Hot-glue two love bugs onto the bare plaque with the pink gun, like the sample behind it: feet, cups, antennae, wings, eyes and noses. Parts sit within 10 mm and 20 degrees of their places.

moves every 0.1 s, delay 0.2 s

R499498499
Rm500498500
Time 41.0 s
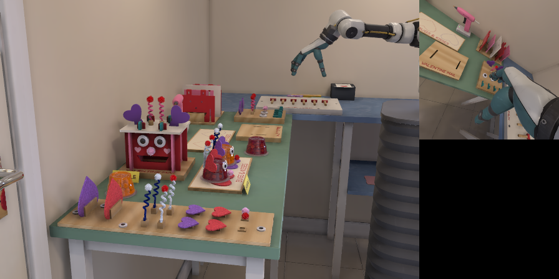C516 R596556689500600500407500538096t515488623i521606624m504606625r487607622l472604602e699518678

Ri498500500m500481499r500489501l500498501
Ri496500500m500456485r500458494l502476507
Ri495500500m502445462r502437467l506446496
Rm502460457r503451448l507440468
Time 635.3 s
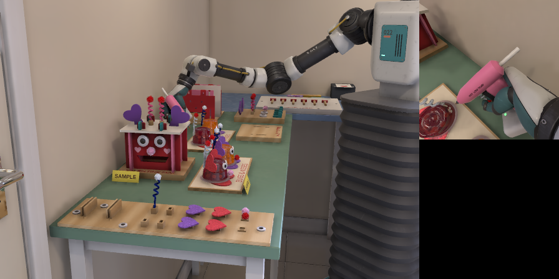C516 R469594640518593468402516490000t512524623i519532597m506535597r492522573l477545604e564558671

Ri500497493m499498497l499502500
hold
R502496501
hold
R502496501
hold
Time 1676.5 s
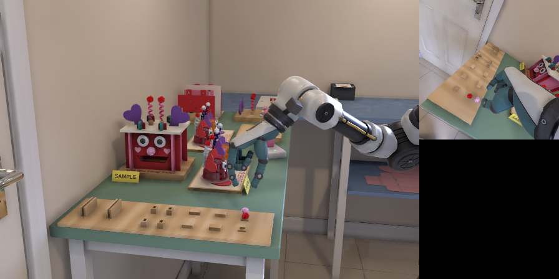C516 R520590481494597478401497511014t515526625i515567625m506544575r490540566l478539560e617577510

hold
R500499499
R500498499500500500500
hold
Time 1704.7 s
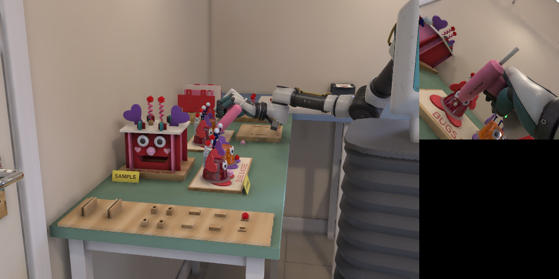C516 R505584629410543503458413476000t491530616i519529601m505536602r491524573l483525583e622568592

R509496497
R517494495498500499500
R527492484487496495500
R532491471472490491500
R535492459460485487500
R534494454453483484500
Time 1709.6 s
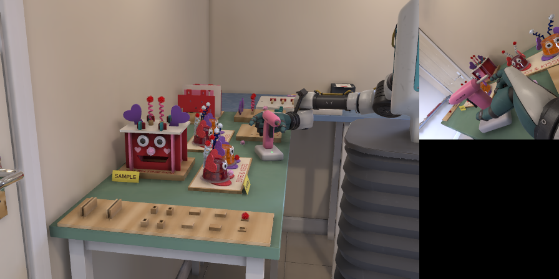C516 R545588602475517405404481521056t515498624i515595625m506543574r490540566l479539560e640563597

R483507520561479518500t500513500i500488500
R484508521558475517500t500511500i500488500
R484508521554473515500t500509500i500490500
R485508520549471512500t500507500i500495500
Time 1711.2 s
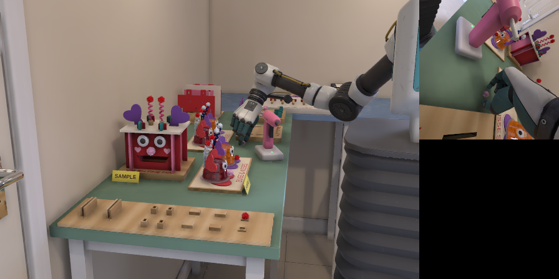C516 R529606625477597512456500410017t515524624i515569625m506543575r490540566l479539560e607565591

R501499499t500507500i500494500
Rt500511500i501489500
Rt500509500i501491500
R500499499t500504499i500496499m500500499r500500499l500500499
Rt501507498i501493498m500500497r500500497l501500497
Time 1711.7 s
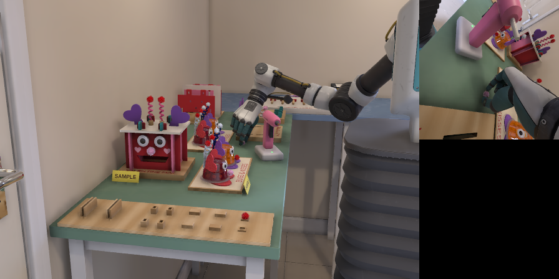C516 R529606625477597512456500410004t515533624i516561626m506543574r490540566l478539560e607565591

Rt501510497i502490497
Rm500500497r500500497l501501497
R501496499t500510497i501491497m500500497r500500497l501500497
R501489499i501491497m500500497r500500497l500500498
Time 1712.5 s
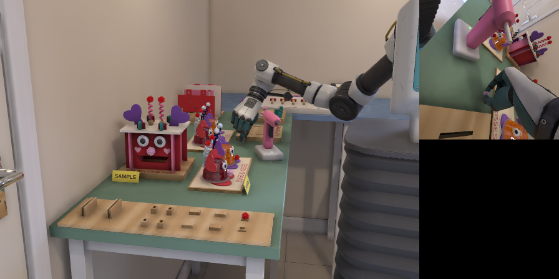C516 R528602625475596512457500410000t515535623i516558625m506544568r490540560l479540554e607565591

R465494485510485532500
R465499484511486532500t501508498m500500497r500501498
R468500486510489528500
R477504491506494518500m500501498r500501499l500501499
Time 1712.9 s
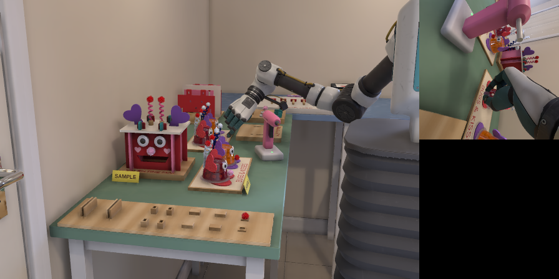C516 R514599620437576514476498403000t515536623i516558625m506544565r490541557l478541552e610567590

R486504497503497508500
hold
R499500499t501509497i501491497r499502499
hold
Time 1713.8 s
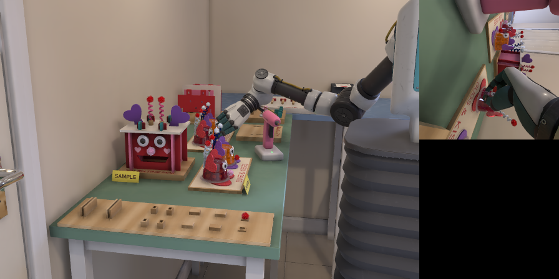C516 R507600618425564514482500402000t515536623i516558625m506545563r490543556l478542551e607569587

R496499500t500503499m500500502l501499501
R498499499i500497499m500499503r500499502l501499502
Rt500503499r500499502
Rm500500502r500499502l500500502
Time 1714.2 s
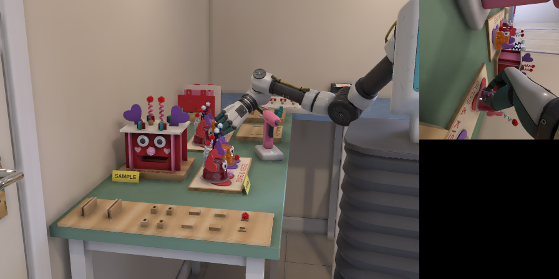C516 R505601619425564514482500402002t515535624i516559625m507545564r490543557l478541552e605568587

Rt500503499i500497499m500500502r500500502
R499498499m500500502r500500502
Rt500503500m500500502l501499501
hold
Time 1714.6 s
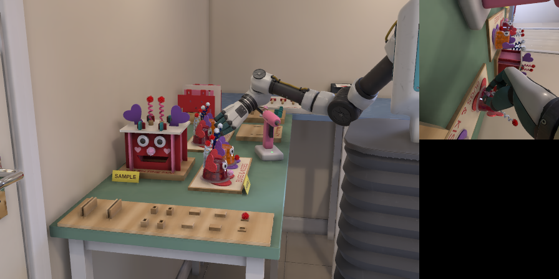C516 R505601619425564514482500402002t515534624i516559625m507544566r490542559l478541554e605568587

hold
hold
Rr500499501
Rm500500501l500500501
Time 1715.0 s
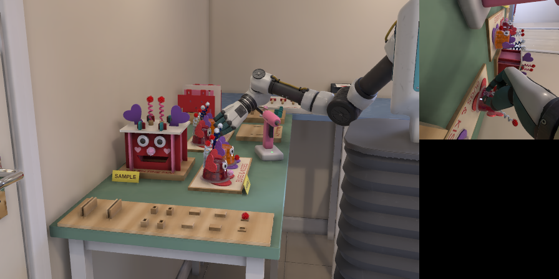C516 R505601619425564514482500402003t515534624i516559625m507544568r490542560l479540555e605568587

hold
hold
hold
hold
hold
hold
hold
hold
hold
hold
hold
hold
hold
hold
hold
hold
Ri500498500
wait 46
R501498498
hold
R502498498
hold
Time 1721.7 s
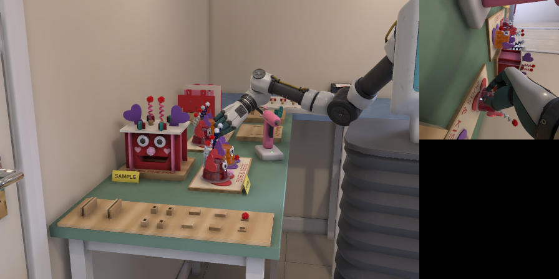C516 R505601619425564514482500402003t515534624i516559626m507544569r490541561l478540556e605568587

hold
Ri501497499
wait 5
Rt501503499i500498499
R501498499t500501500i500499500
Rt500499500i500501500
Rt500497500i500503500
Rt500495500i500504500
Rt500494500i499506500m500500502r500500502l500500501
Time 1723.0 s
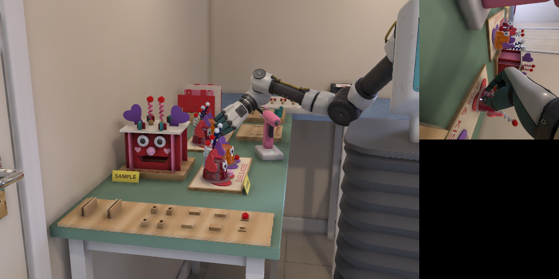C516 R505601619425564514482500402004t514533625i516560626m507544569r490541561l478540556e605568587

Ri499505500m500499503l500500502
Rm500499503r500500502
Rm500500502r500500502l500500502
Rt501500500m500500502r500500502
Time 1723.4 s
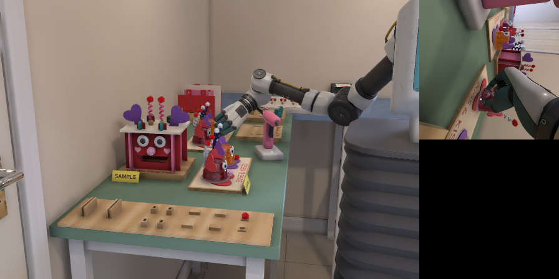C516 R505601619425564514482500402013t514527625i515566625m507543572r490541563l478540557e605568587

Rl501500501
Rr500500501
Rl501499501
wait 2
R502497498i500501500
R510492497
R519485495
R528474494
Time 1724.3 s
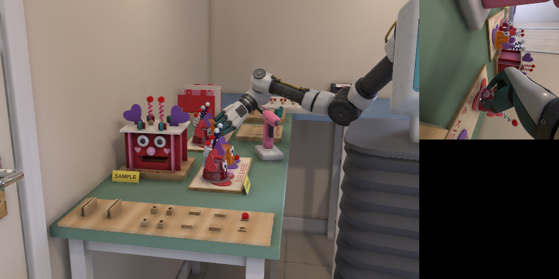C516 R505601619425564514482500402014t515527625i515567625m507543574r490541566l479539560e605568587

R531466492499501500500
R526461492496506499500
R517460491491512496500
R511458486485517494500
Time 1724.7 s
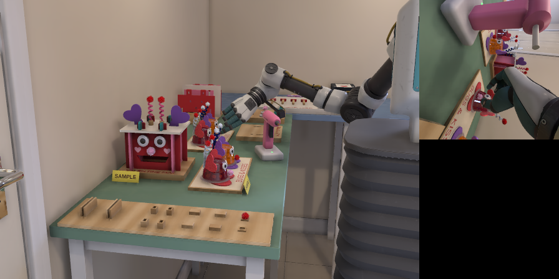C516 R514593617425564514481500402014t515527625i515568625m507543574r490541566l479539560e618568591

R509457481481520493500
R508463479481518494500
R506471480482515494500
R506476479481516492500
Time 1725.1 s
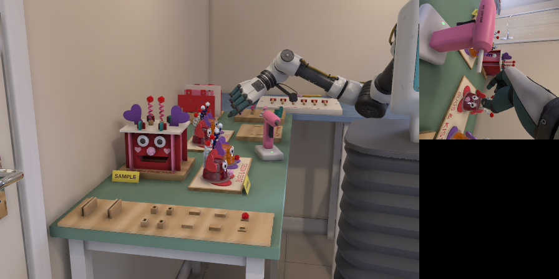C516 R520576612434573517459484410014t515527625i515568625m507543574r490541566l479539560e631563598

R506476478478519489500
R507481482477523487500
R507488489478524486500
R506495495484521488500
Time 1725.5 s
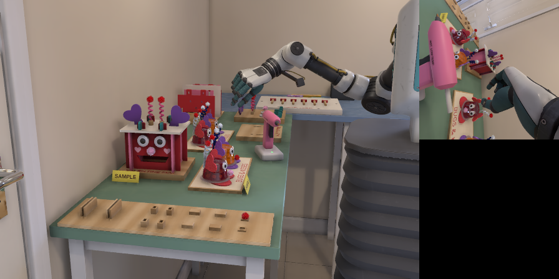C516 R523568604446584510438469428014t515527625i515568625m507543574r490541566l479539560e634561599

R505498499490516492500
R503500500495509495500
hold
hold
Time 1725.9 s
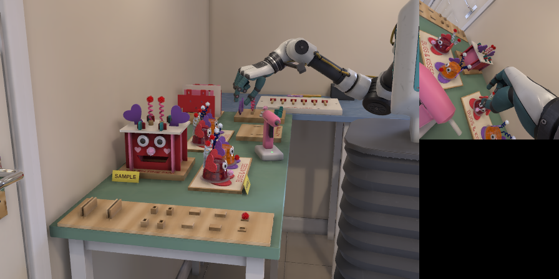C516 R526566602460591505419467451014t515527625i515568625m507543574r490541566l479539560e634562598

hold
hold
hold
B498504505
B494512514
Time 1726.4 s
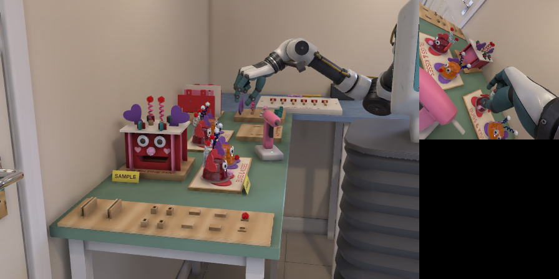C516 R526567603462592505417468454014t515527625i515568625m507543574r490541566l479539560e634562598

B489522524
B484530534
B480537542
B477543550
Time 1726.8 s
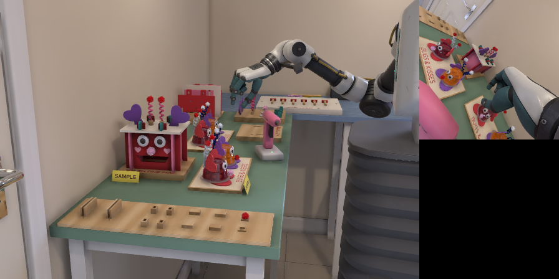C516 R522567593462592503419468451014t515527625i515568625m507543574r490541566l479539560e631563593

B475548555
B472552560
B470553562
B469554564
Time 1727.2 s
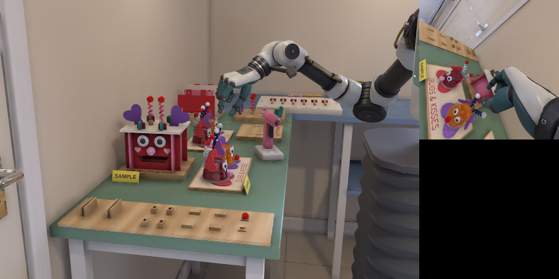C516 R510567551462592496429468438014t515527625i515568625m507543574r490541566l479539560e616562569

B470553563
B472551559
B475546554
B478541548
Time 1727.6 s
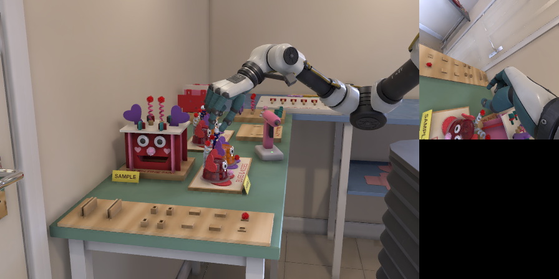C516 R505566511463592491439468427014t515527625i515568625m507543574r490541566l479539560e608562550

B482535540
B486527531
B490519522
B495510512
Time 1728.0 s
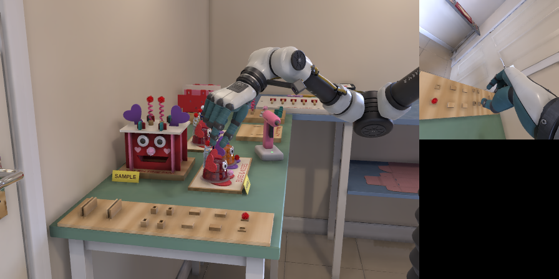C516 R506566476464592486450468419014t515527625i515568625m507543574r490541566l479539560e603562525

hold
hold
hold
hold
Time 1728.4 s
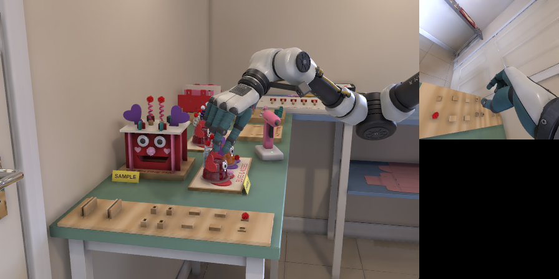C516 R506567471465592485452468418014t515527625i515568625m507543574r490541566l479539560e602562522

hold
hold
hold
hold
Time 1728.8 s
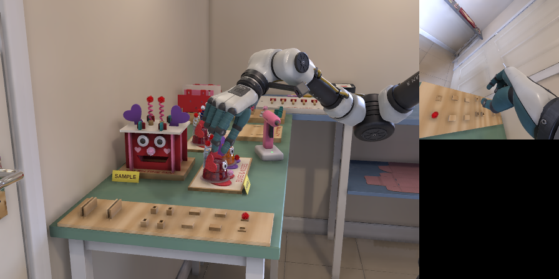C516 R506567471465592485452468418014t515527625i515568625m507543574r490541566l479539560e602562521

R501500500500501499500
R504506500498507496500
R508513500496515491500
R513523501493524485500
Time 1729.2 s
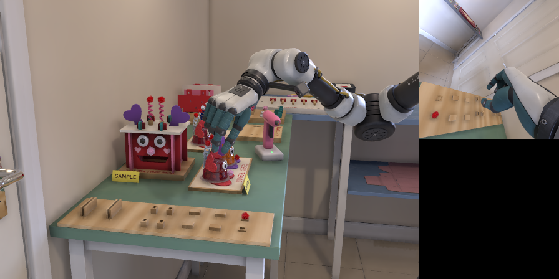C516 R506567471465593485451468419014t515527625i515568625m507543574r490541566l479539560e602562521

R515528503491530481500
R517532504490533480500
R516533505490534479500
R516532505491533479500
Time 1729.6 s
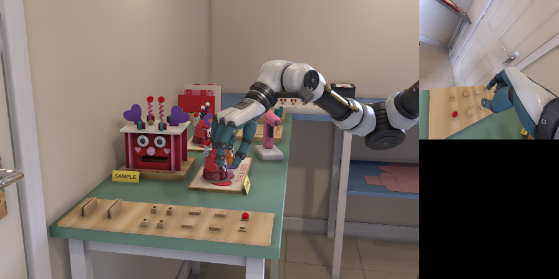C516 R512578472482597484419476447014t515527625i515568625m507543574r490541566l479539560e609569518

R515530504491531480500
R512524503493524485500
R509517502495517489500
R505508501498509494500
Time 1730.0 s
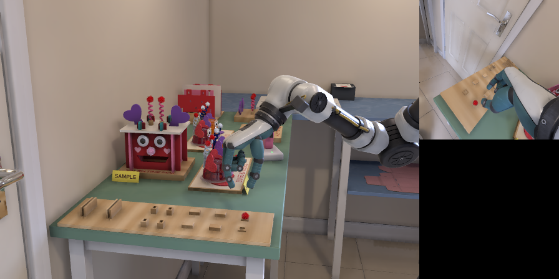C516 R518589474498597477402493482014t515527625i515568625m507543574r490541566l479539560e613576511

R502502500
hold
hold
hold
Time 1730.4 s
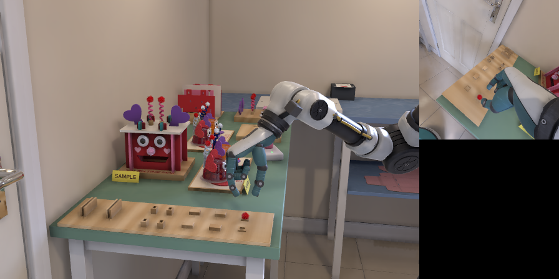C516 R520592475502597474400500493014t515527625i515568625m507543574r490541566l479539560e614578508

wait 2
R499499498
hold
R500499499
hold
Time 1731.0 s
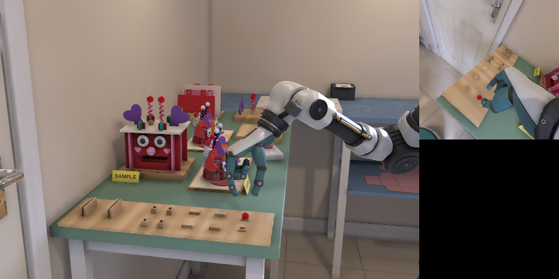C516 R519592475502597474400500493014t515527625i515568625m507543574r490541566l479539560e614579508

hold
R500507497
R500517496
R500525495
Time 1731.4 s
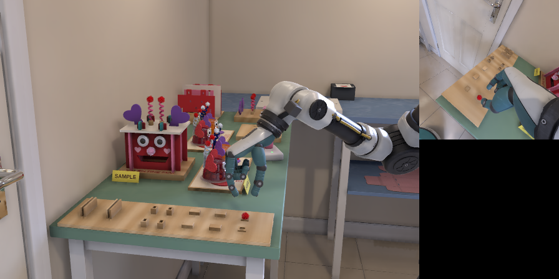C516 R519592475502597474400500493014t515527625i515568625m507543574r490541566l479539560e614579508

R500525495
R501520496
R501514497
R501506498
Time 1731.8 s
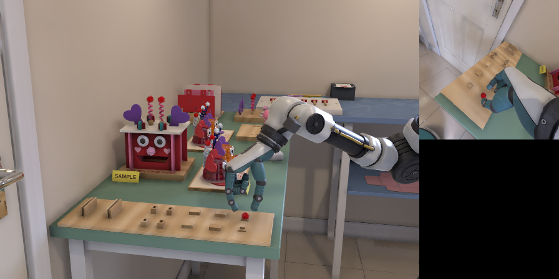C516 R519602473502597474400500493014t515527625i515568625m507543574r490541566l479539560e617583501

R500502498
hold
hold
hold
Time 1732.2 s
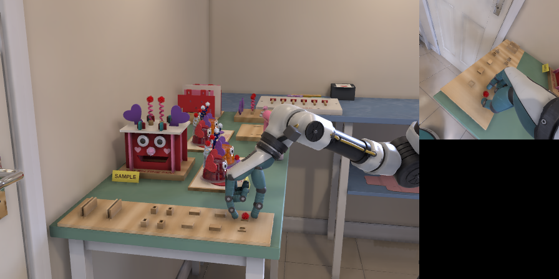C516 R519604473502597474400500493014t515527625i515568625m507543574r490541566l479539560e618584500

Rt500506500i500495500
hold
Rt500506500i500495500
Rt500505500i500494500
Rt500500499
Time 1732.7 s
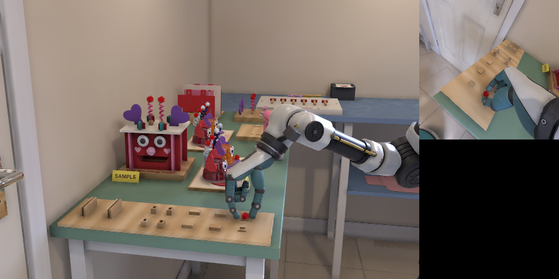C516 R519604473502597474400500493007t515531625i515563626m507543574r490541566l479539560e618584499

Ri501494500
Rt500505499i501496499
Rt501510498i501495498m500500497r500500497l500500498
R501495499
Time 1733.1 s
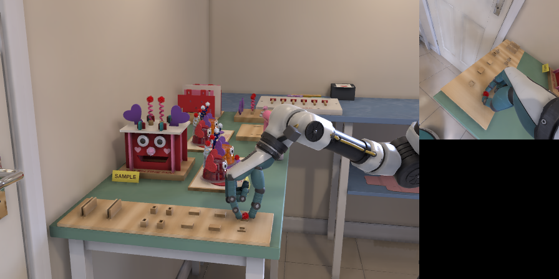C516 R519604473502597474400500493004t515532624i516559626m507543574r490541566l479539560e618584499

R501490499i501494498m500500497r500500497l501500497
R500485499t500506499m500500497r500500497
R500484499m500500497l501500497
R500487499m500500497r500501498
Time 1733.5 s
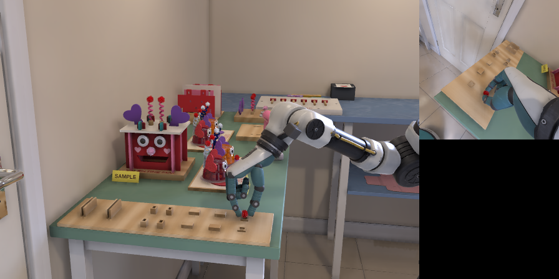C516 R519602473502597474400500493001t515535624i516560626m507543570r490540562l479539557e617583501

hold
Rt501506498m500501498r500501498l500501499
hold
hold
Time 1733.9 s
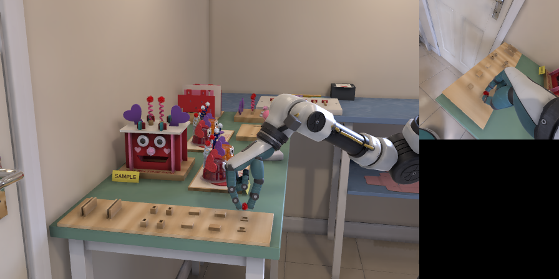C516 R519599473502597474400500493001t515535625i516559626m507544567r490541560l479539554e616582502

R497487501500501501500
R492473503501502501500
R488456506502503502500
R487448509503504501500
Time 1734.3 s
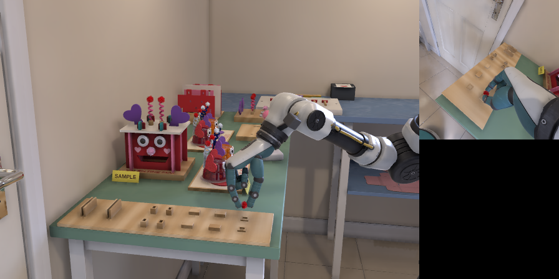C516 R518595474501597474400499494001t515536624i516559626m507545566r490542559l479540554e614581503

R488447512503505501500
R490452513503506501500
R493467512503506500500
R495480510
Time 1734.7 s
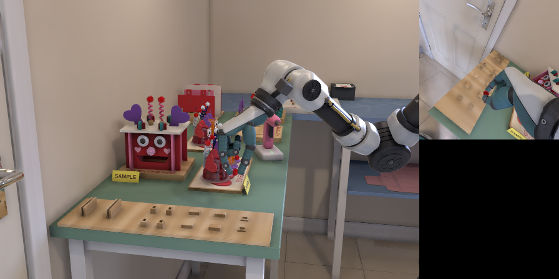C516 R513576478498598478400498500001t515536624i516559626m507545566r490542559l479540554e603575507

R498492506501502499500
hold
hold
hold
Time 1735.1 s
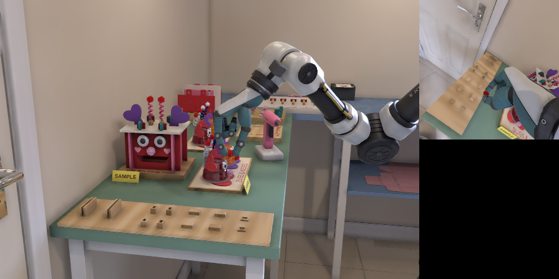C516 R512572481498598480400499504001t515536624i516559626m507545566r490542559l479540554e600572509

hold
B500499499
B500495497
B501488495
B501481492
B501475489
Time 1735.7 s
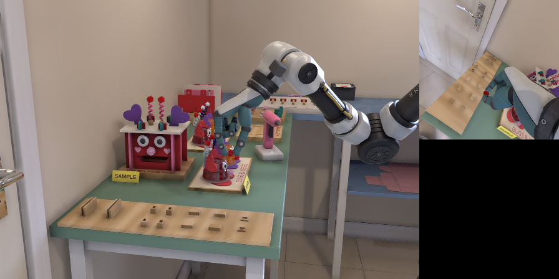C516 R512571482498598480400499505001t515536624i516559626m507545566r490542559l479540554e600572511

B501470486
B502464484
Rt502505499l500501500 B502459481
B502455479
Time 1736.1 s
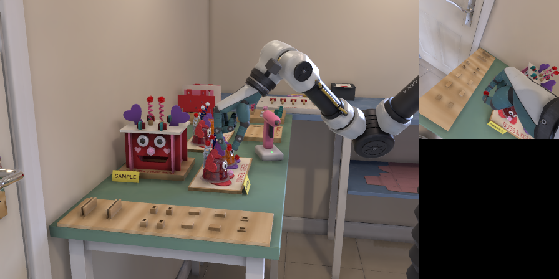C516 R512572498497598480400499508001t515536624i516559626m507545566r490542559l479540554e601572525

B502452477
B502448476
B502445475
B502444474
